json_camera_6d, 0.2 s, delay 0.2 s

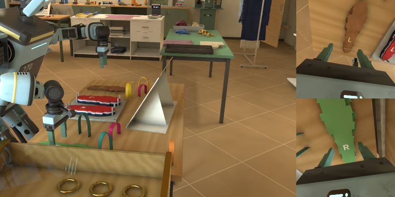R -362 165 1208, -1 93 36, -26 34 -90, 76. L -283 -216 1901, -2 94 35, -11 34 -93, 76. Base. Camera 636, 2 -93 -35
{"right": {"position": [-0.362, 0.165, 1.208], "rotation": [0.965, 0.106, -0.238, -0.260, 0.342, -0.903], "gripper": 0.076}, "left": {"position": [-0.283, -0.216, 1.901], "rotation": [0.994, 0.061, -0.095, -0.111, 0.344, -0.933], "gripper": 0.076}, "base": [0.000, 0.000, 0.000]}

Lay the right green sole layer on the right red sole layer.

{"right": {"position": [-0.361, 0.191, 1.217], "rotation": [0.965, 0.104, -0.239, -0.260, 0.342, -0.903], "gripper": 0.076}, "left": {"position": [-0.283, -0.216, 1.901], "rotation": [0.994, 0.061, -0.096, -0.111, 0.344, -0.933], "gripper": 0.076}, "base": [0.000, 0.000, 0.000]}
